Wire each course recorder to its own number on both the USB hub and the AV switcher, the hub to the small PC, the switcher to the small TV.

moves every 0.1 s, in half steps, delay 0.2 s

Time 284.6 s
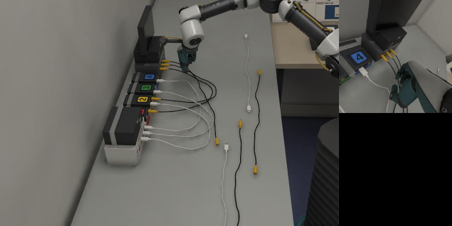C538 R497723595500600494470506595007t517531607i518563608m507543574r490541566l478539560e577647598

R549514386509442499500
R549514388506440502500
R549516388501440504500
R548514389496440507500
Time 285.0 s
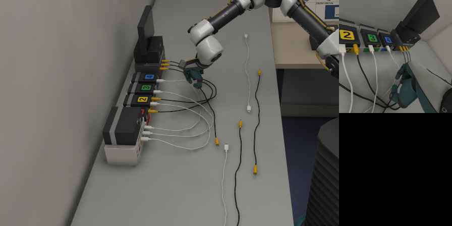C538 R505726575502600502440500580007t517531607i518563608m507543574r490541566l478539560e578640594

R548516391489440509500
R546516395482442509500
R540518410479454506500
R531516430480466504500
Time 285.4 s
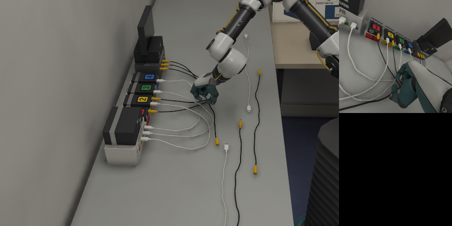C538 R515731551497600497410499544007t517531607i518563608m507543574r490541566l478539560e579635591

R518510457487480502500
hold
hold
hold
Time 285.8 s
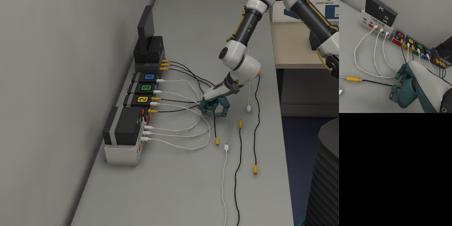C538 R519733541496599487404500529007t517531607i518563608m507543574r490541566l478539560e579634590

hold
hold
R500496500
R498498499
hold
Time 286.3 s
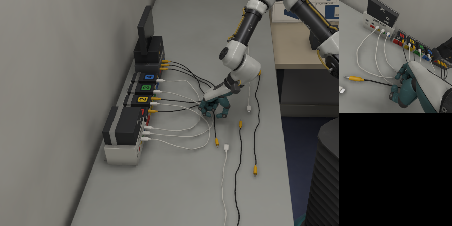C538 R519733541496599487404500529007t517531607i518563608m507543574r490541566l478539560e579635591

hold
hold
B500500501
B496496509
